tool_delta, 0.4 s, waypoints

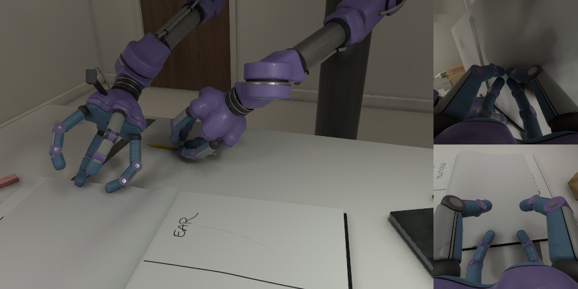R -258 375 622, -29 54 -79, -53 60 60, 79, tips 0 -50 179, 50 0 179, 0 49 179, -49 1 179. L -91 405 794, -65 65 39, 76 54 37, 12, tips 0 15 179, 17 0 179, 0 -17 179, -16 0 179. Camera 430, -2 46 89, 100 4 0

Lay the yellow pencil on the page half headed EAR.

R493506501500500500513t500500500i500500500m497513502r493502501 L499501501500500500488t500492500i490500499m500510499r508500499
